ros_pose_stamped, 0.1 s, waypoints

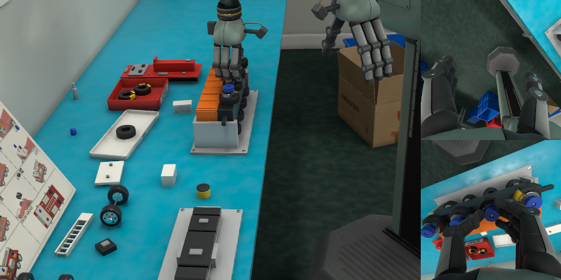R 448 -173 156, 1 0 -100, 78 63 0, 26, tips 0 -20 145, 23 15 144, 0 23 147, -23 15 145. L 420 243 318, 0 0 -100, 0 -100 0, 126, tips 0 76 145, 23 -74 147, 0 -74 147, -23 -74 147. Base. Camera 1194 1143 808, -40 -78 -49, -87 49 -7
right_pose: {position: {x: 0.4477, y: -0.1727, z: 0.1561}, orientation: {x: 0.431, y: 0.902, z: 0.002, w: 0.002}}
right_gripper: {position: 0.0257}
right_thumb: {thumb_x: 0.0000, thumb_y: -0.0202, thumb_z: 0.1448}
right_index: {index_x: 0.0230, index_y: 0.0146, index_z: 0.1443}
right_middle: {middle_x: 0.0000, middle_y: 0.0231, middle_z: 0.1471}
right_ring: {ring_x: -0.0230, ring_y: 0.0147, ring_z: 0.1447}
left_pose: {position: {x: 0.4205, y: 0.2428, z: 0.3180}, orientation: {x: -1.000, y: 0.000, z: 0.001, w: 0.000}}
left_gripper: {position: 0.1261}
left_thumb: {thumb_x: 0.0000, thumb_y: 0.0757, thumb_z: 0.1449}
left_index: {index_x: 0.0230, index_y: -0.0741, index_z: 0.1465}
left_middle: {middle_x: 0.0000, middle_y: -0.0741, middle_z: 0.1465}
left_ring: {ring_x: -0.0230, ring_y: -0.0741, ring_z: 0.1465}
base: {forward: 0.0000, left: 0.0000, turn_left: 0.000}

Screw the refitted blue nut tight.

right_pose: {position: {x: 0.4499, y: -0.1743, z: 0.1567}, orientation: {x: 0.102, y: 0.995, z: 0.000, w: 0.005}}
right_gripper: {position: 0.0352}
right_thumb: {thumb_x: 0.0000, thumb_y: -0.0262, thumb_z: 0.1448}
right_index: {index_x: 0.0230, index_y: 0.0223, index_z: 0.1463}
right_middle: {middle_x: 0.0000, middle_y: 0.0260, middle_z: 0.1471}
right_ring: {ring_x: -0.0230, ring_y: 0.0224, ring_z: 0.1467}
left_pose: {position: {x: 0.4211, y: 0.2425, z: 0.3179}, orientation: {x: -1.000, y: 0.000, z: 0.000, w: 0.000}}
base: {forward: 0.0004, left: 0.0000, turn_left: 0.000}
